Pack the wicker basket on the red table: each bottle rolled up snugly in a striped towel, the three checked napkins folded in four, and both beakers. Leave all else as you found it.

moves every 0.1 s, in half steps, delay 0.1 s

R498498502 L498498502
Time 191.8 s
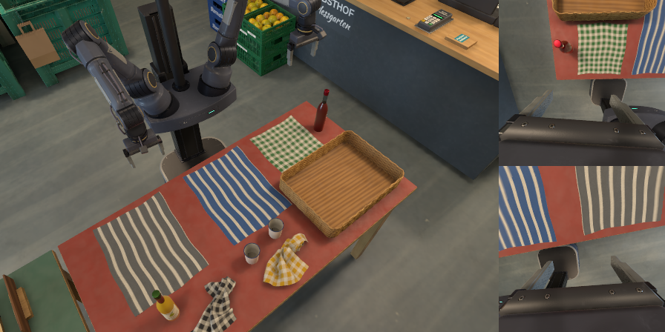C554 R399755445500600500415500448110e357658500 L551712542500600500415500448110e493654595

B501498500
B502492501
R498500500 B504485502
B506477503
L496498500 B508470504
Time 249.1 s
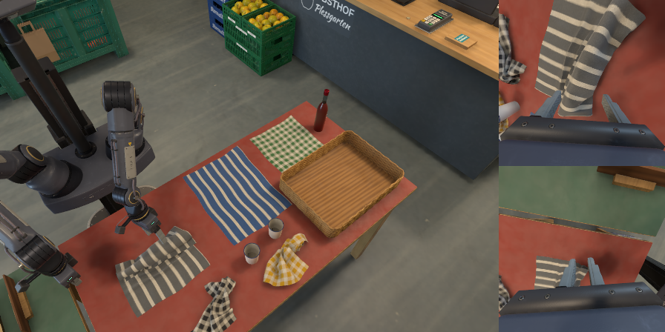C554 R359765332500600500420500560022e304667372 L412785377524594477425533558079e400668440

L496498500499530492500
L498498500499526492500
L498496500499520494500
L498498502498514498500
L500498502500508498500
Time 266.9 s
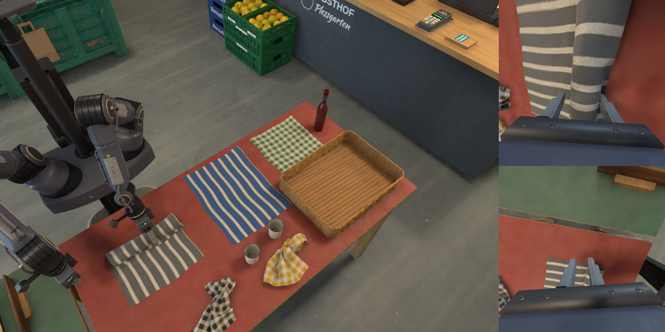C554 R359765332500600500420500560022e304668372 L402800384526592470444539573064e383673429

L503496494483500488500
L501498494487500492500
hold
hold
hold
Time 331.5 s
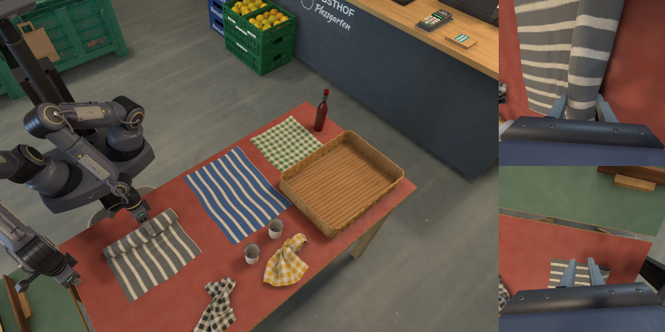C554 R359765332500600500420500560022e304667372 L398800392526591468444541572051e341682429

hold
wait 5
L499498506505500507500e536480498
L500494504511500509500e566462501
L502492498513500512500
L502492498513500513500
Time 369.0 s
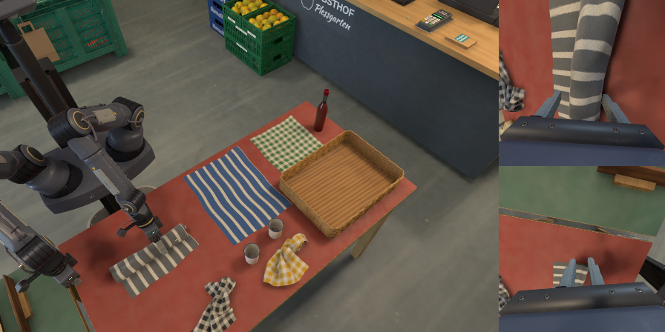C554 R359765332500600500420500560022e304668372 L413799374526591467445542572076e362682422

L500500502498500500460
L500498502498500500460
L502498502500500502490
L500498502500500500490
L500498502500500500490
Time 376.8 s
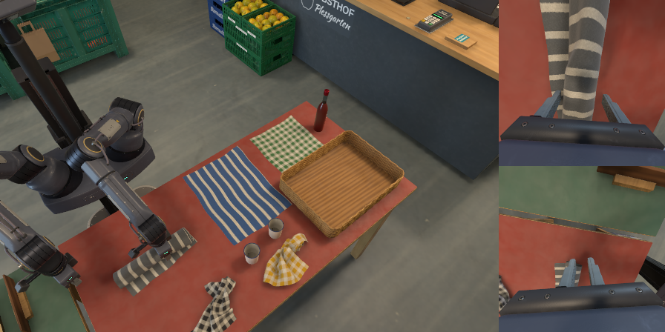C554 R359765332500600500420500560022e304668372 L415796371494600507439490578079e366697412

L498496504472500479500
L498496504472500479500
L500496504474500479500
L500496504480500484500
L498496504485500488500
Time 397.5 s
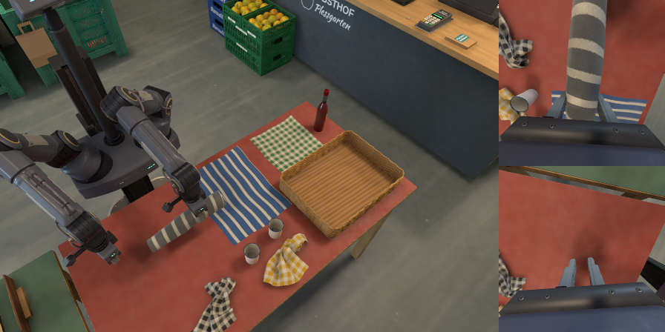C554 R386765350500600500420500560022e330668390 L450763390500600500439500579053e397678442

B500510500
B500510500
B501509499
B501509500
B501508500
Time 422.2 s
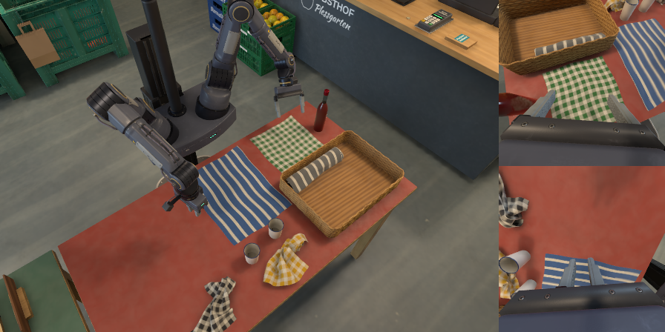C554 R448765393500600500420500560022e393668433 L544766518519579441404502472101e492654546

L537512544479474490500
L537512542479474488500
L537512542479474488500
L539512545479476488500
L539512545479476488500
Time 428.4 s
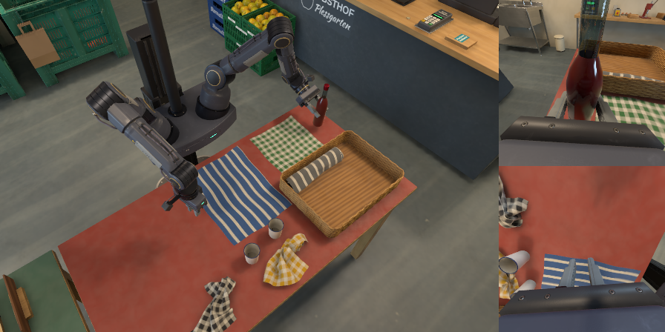C554 R447765394500600500421500561022e392667434 L580774526561547436426506433049e524675537

R479498508500502500500 L445496466522518498500
R477500507500504500500 L440502461526520499500
R475500509 L438504461527520497500
R475498509500502500500 L438502463527520497500
R475498509500504500500 L438504463526520499500
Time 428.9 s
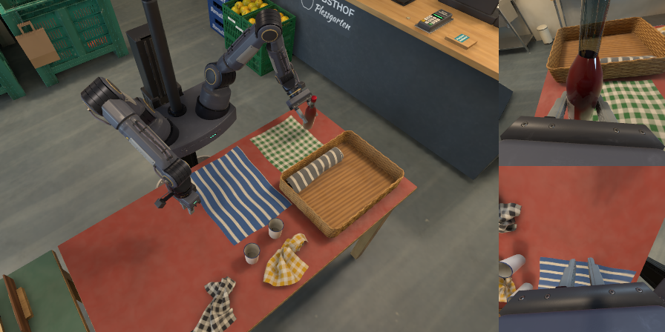C554 R442765396500600500422500563022e389665436 L566775516552560439417520448049e515668533

R475498509 L440504461526520499500e452476482
R477500509500502500500 L442504463524520499500e454478481
R477500509500502500500 L438504463526522499500e451480486
R475498509500504500500 L438504465527522497500e451478490
R475498511 L440504463527520497500e451482488
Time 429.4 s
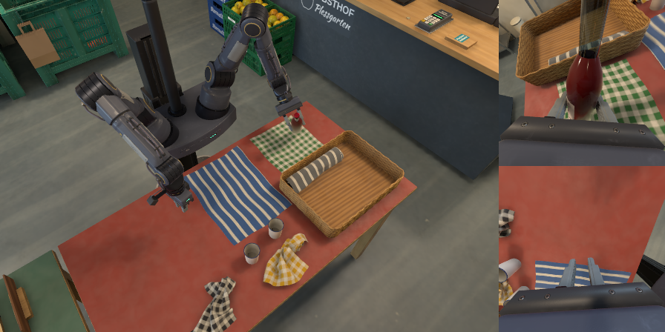C554 R435765398499600500424499565022e384663440 L548777505541575448409533476049e499659528

R477498509500502498500 L442502465524520499500e451484486
R477500509500502500500 L440502463526522499500e445486484
R477498509500504500500 L442504465526520499500e450490482
R477498509 L442504465524520499500e453492485
R475498509500502500500 L440502465524520499500e457494491
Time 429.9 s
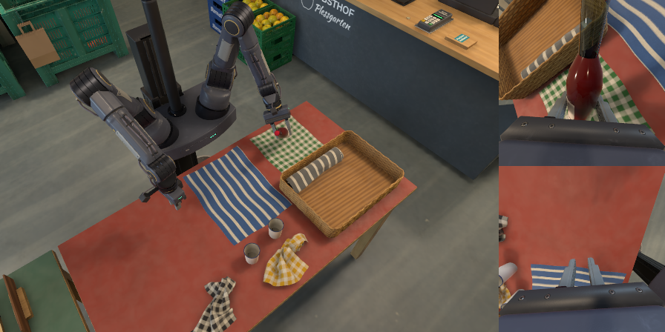C554 R429765400500600500426500567022e381661442 L534779495533586461407536500049e488656524

R475500511500502500500 L440502465527520497500e466494500
R477500511500504500500 L442502465527520497500e489496509
R479498510 L442502465526522499500e512500517
R479498510500502500500 L442502465524522499500e523504513
R477498511500502500500 L444500465524520499500e520508498
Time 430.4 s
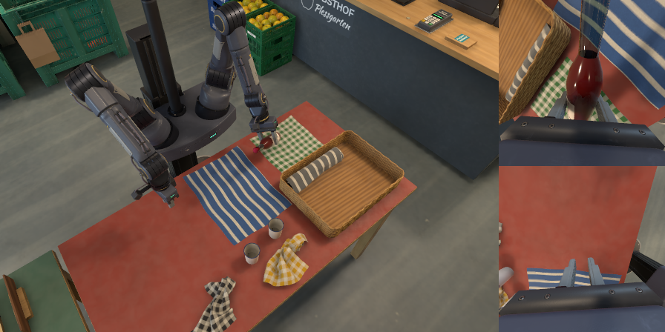C554 R422765402500600500428500569022e377660446 L517781484529594480411534530049e482655524

R477498511500504500500 L443500467524520499500e510512483
R477498509 L441502467526520499500e504514468
R477498509500502500500 L441502467526520499500e497516459
R477498509500504500500 L442500465526520499500e491518455
R477500511 L444500465526522499500e487522452
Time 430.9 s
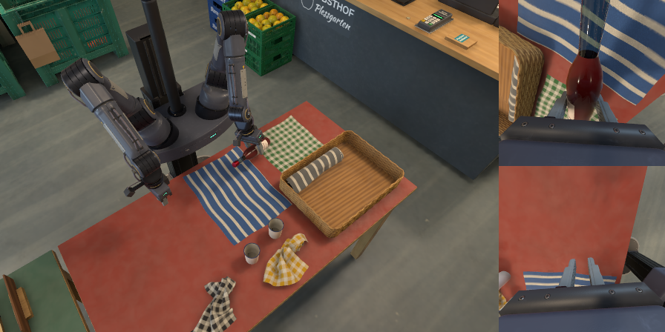C554 R416765405500600500430500571022e373658450 L501782475529596499419525554049e482658514

R477500511500502500500 L444500465526522499500
R477498511500502500500 L441502467526520501500
R479498512500504500500 L445502468524520499500
R481498510 L449502468524520499500
R481498510500502500500 L451504470522518498500
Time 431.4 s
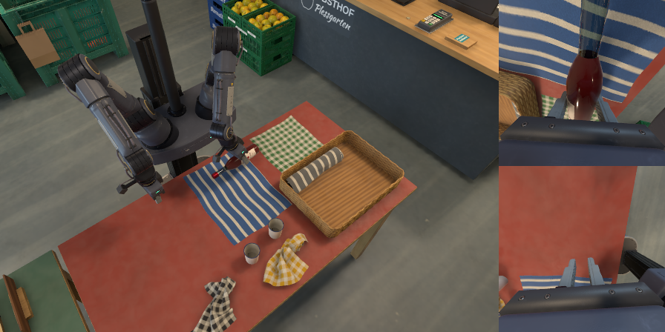C554 R411765407500600500431500573022e371657453 L488783466531594516431511572049e478664503

R483498508 L460514477518514500500
R487498507498502500500 L470524485514510500500
R493498505 L485532492508506499500
L492540497
L498540500
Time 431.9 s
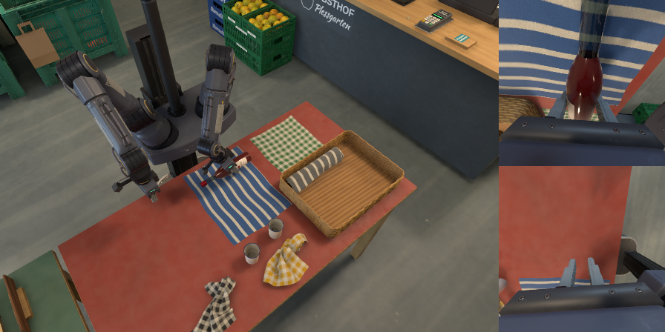C554 R407765408501600500432501574022e369656456 L479792461534591526439500579049e472674489

L500532500
L502520502
L502512502
hold
hold
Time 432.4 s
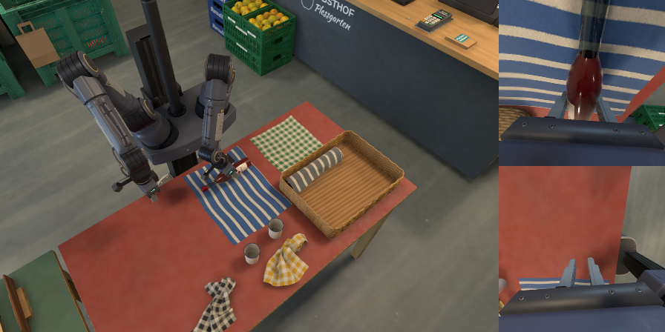C554 R407765408501600500432501574022e369656456 L480798460534591525439500579049e471678485

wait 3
L498496502502500500500
hold
L500496502
hold
hold
L500496502
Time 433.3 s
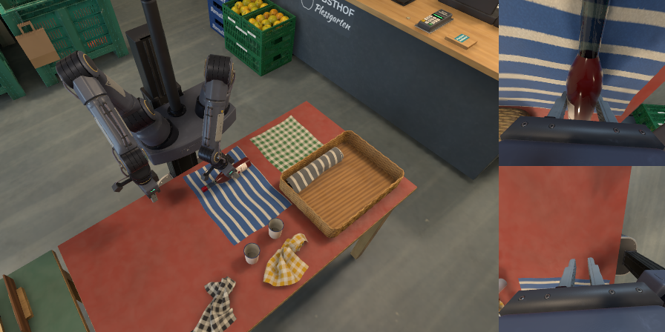C554 R407765408501600500432500574022e369656456 L479798460533591526439500579049e472679485

L500500502
L500504504
L502506504
L502506504498502500500
L500506504
L498506504
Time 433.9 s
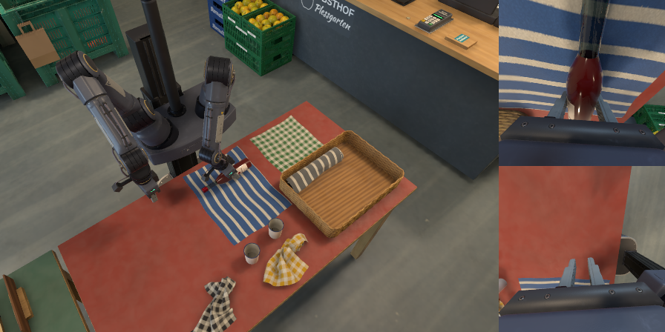C554 R407765408501600500432500574022e369656456 L480801461534591525439500580049e471680484

L500504502
L500502502
hold
L500496502
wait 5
L500500502500500500523
hold
hold
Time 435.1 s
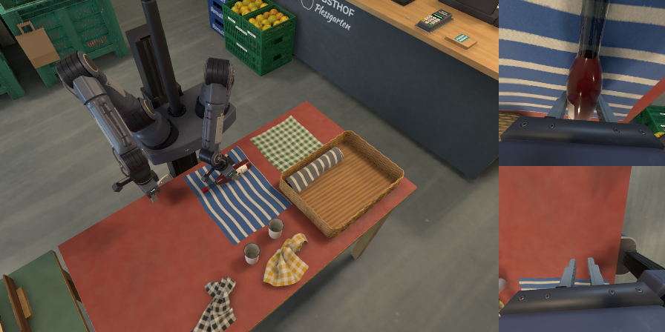C554 R407765408501600500432501574022e369656456 L479802461534591525439500580049e471681483

hold
hold
hold
hold
hold
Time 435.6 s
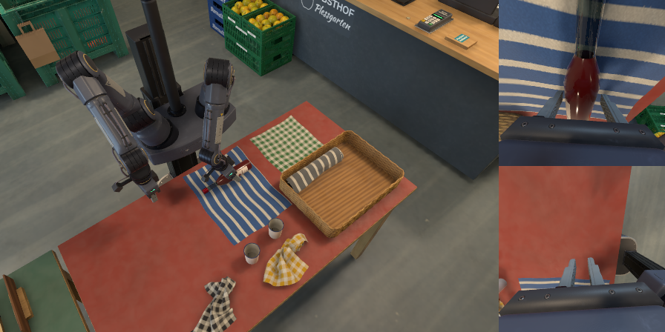C554 R407765408501600500432501574022e369656456 L479802461534591525439500580072e471681483

hold
hold
L502498504
hold
hold
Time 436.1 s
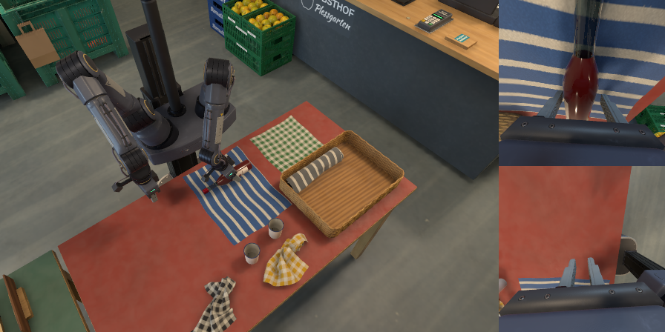C554 R407765408501600500432501574022e369656456 L479802461534591525439500580072e471681483

R503500508 L502490502498500502500
R508504517 L500478502498500504500
R517508530500502500500 L500460502495500506500
R522512541 L498448504495500508500
R526516551500502500500 L497446512493500509500
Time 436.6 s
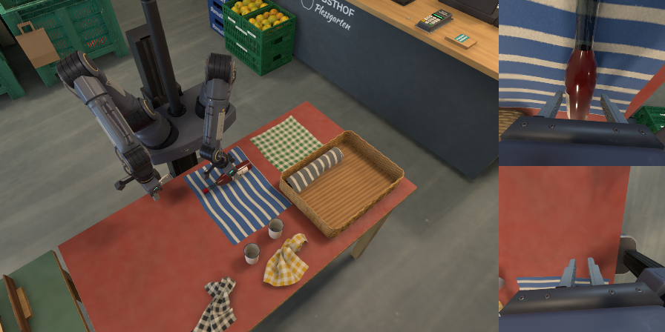C554 R410766412500600500433500574022e369656456 L480796461531592523440500580072e474674489

R533520562500502500500 L498450522493498511500
R539522569500504500500 L496462534490498513500
R540524573 L495478542490500513500
R540526573500504500500 L495490548490500513500
R540526575 L494494552490500513500
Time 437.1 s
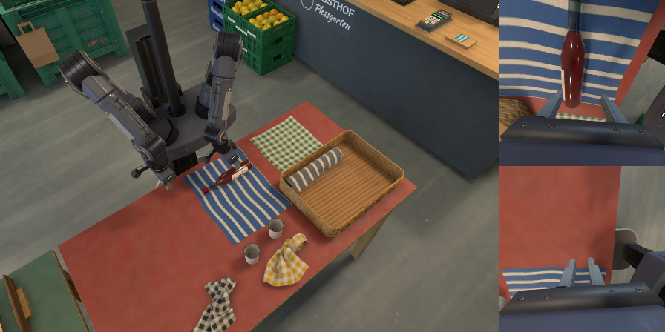C554 R419773430500600500435500576022e374656454 L478786468520597515439500579072e481664503

R542526575500504500500 L494496556490500515500
R540526575500504500500 L494498554488500515500
R540526573500504500500 L496498552488500513500
R538524571 L494496552490500513500
R535524566500504498500 L495496548492500513500
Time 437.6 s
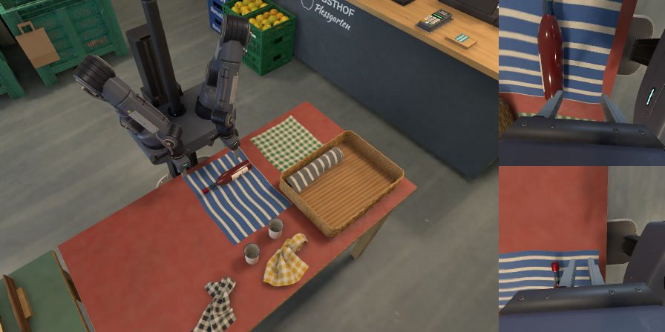C554 R430780450499600500438500578022e389657450 L477785483508600505439501579072e487659517

R530518554 L496496538493500509500
R520512538 L497498528495500508500
R511508525 L496498520497500506500
R505504513 L497498510
hold
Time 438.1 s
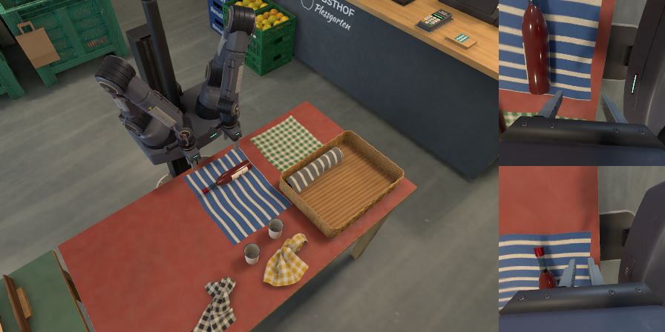C554 R436785461500600499439500579022e399658451 L476785491500600500439500580072e490657524

hold
hold
R500500502 L500500502
R500502502500502500505 L500502502500500500460
R500508502 L500508502500500500460
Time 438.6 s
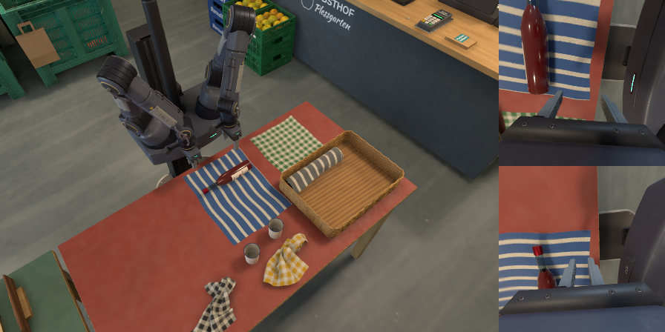C554 R437785461500600500439500580022e399658451 L476785491500600500439500580072e490657524

R500516502 L498516502498500500460
R498524502 L498524502
R498532502e550510506 L498532500
R498540502e567514516 L500540500500500498466
R500540500500500500500e570516520 L500540502
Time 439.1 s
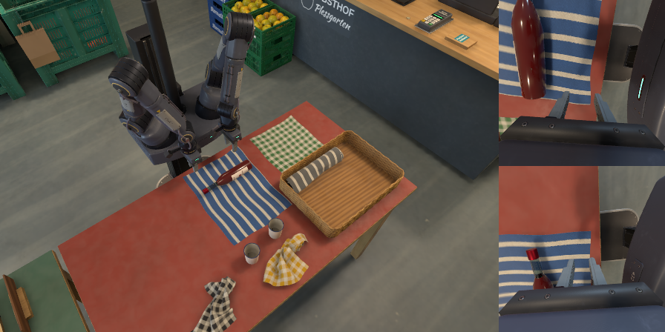C554 R436793461500600500439500580027e411661452 L476793491500600500439500579033e488660513

R500534500e564516521 L498534502
R500526502500500500500e550514520 L498526502
R498518502e534512516 L500518500
R498510502e519508508 L500510500
Re508504503
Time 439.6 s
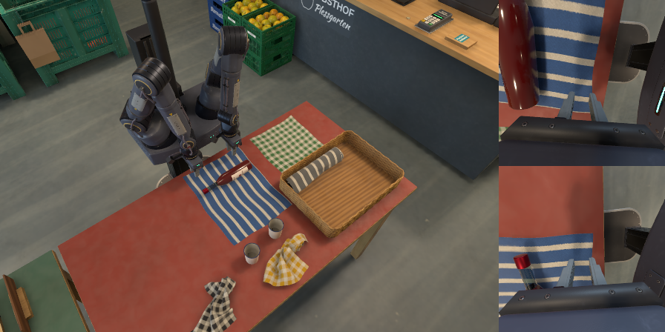C554 R437800461500600500440500580027e423664457 L476800491500600500439500579027e483664504

L498500502
hold
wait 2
R500500500
hold
hold
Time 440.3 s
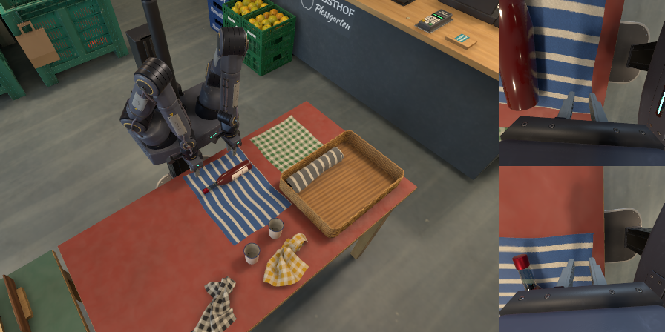C554 R437800461500600500440500580027e424664457 L476800491500600500439500579027e483664504

hold
hold
hold
R498500502
L498500500
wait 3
R498502500 L498502502
R500506500 L500506502
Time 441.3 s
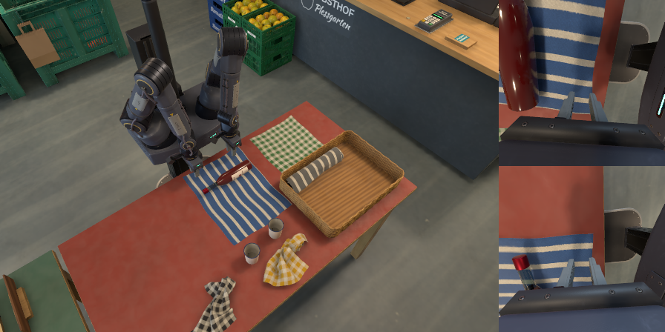C554 R436800461500600500440500580027e424664457 L475800490500600500439500579027e483665503

R500512498 L500512502
R500514498e527512509 L500514502
R500512500e525510511 L500512502
R500508500e517508506 L500508502500500502500
R500504500e508504501 L498504502
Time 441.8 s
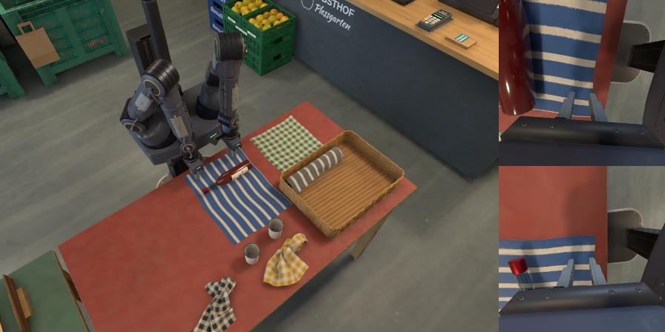C554 R437803460500600500439500580027e429666458 L476803491500600500439500579027e480667499

Re502502500
hold
hold
hold
R500502502 L500502500
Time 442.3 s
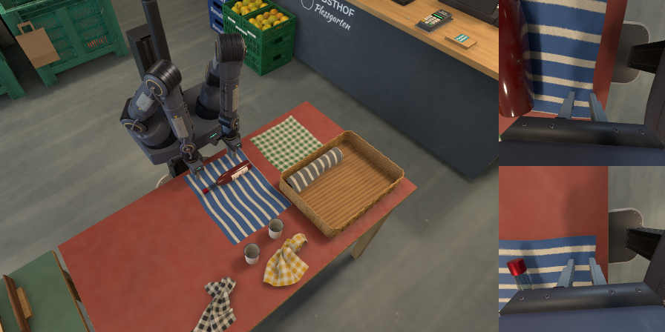C554 R437804460500600500440500580027e430667459 L475804491499600500439500579027e481667499

hold
R500502500 L500502502
R500504502 L500504502
hold
hold
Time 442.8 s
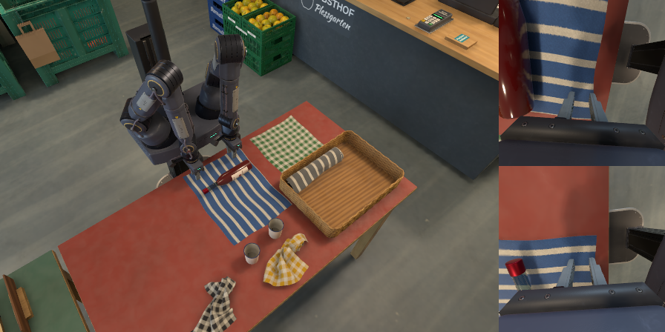C554 R437804460500600500440500580027e431668459 L476804490499600500439500579027e481668498

R498502502500500500494 L498502502500498500494
hold
R500502502500500500494 L498502502500500500494
hold
R500502500500500500494 L500502500500500500494
hold
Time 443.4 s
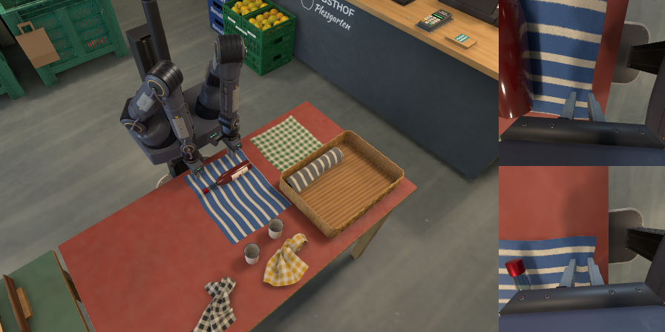C554 R437804460500600500440500580022e431668459 L475804491499600500439499579017e481668498

R500504500500500500494 L500504500500500498494
hold
L500502500500500500496
R498502502500500500494
L500502500498500500497
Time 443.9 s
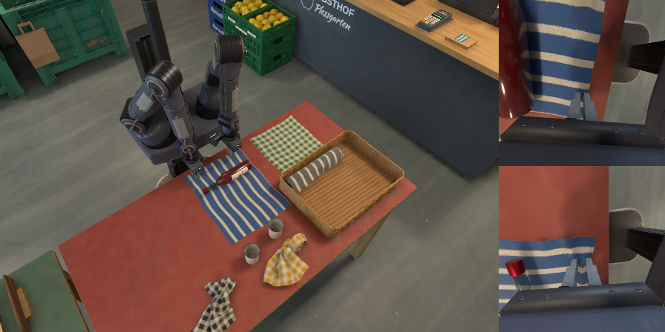C554 R437804460500600500440499580010e431668458 L475804491499600501439499579005e481668498

R498502502500500500497
hold
R498504500500500500497
L500504502
hold
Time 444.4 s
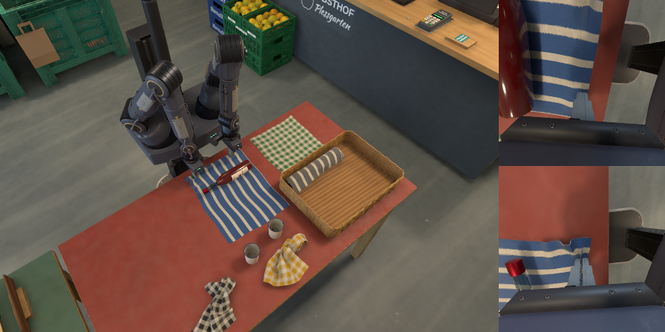C554 R437804460500600501440499580002e431668458 L476804490500600500439500579000e480668498

R498502502
hold
R498502500498500500504
L500502502
hold
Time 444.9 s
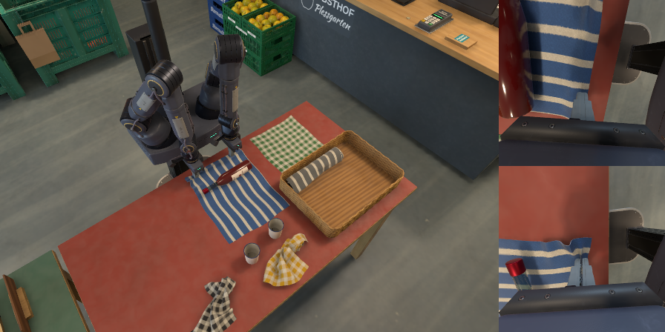C554 R437804460500600500440500580002e431668459 L476804490500600500439500579000e480668498

hold
hold
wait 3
L500496502
L500492502
L498490500502502498500
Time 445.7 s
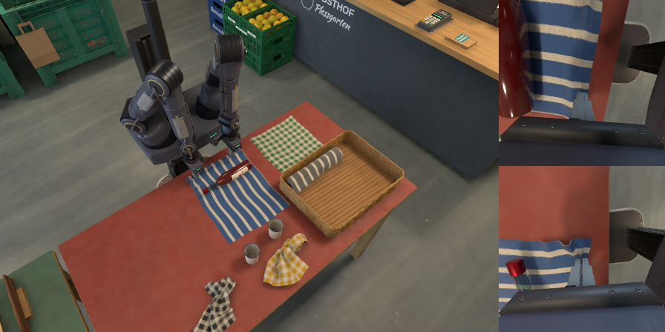C554 R437804460500600500440500580002e431668459 L476804491500600500439500579000e481667499

L498490500
hold
L500498502
hold
hold
L500498500500500500536
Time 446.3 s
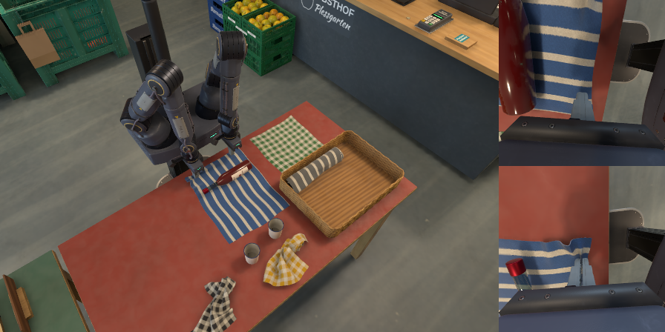C554 R437804460500600500440500580002e431668459 L476802490500600501439500580000e482666500

L502498496
L505498492498500500500
L505498492
L505498492
L507498491
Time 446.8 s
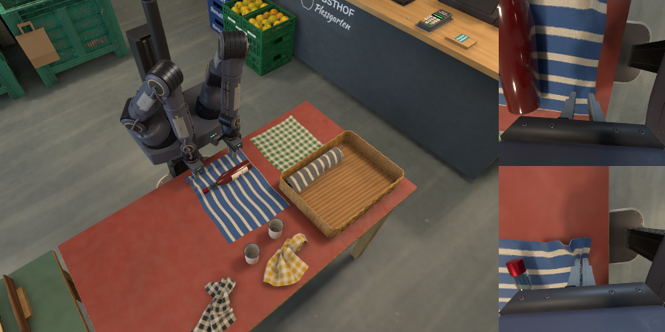C554 R437804460500600500440500580002e431668459 L477802489500600500439500580036e484666501

L507498493
L502498496
hold
hold
L500504500
L500508500500500502500
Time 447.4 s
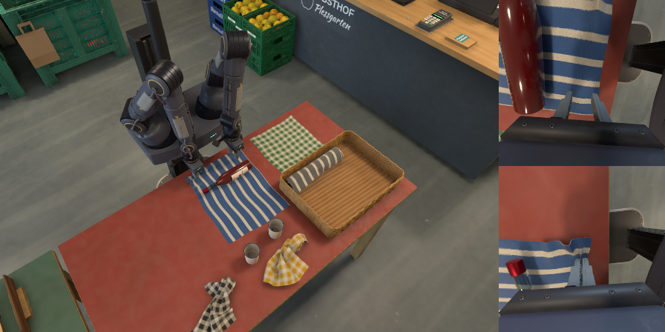C554 R437804460500600500440500580002e431668459 L478802487500600500439500580036e486667501

L498508500
L498508500
hold
hold
hold
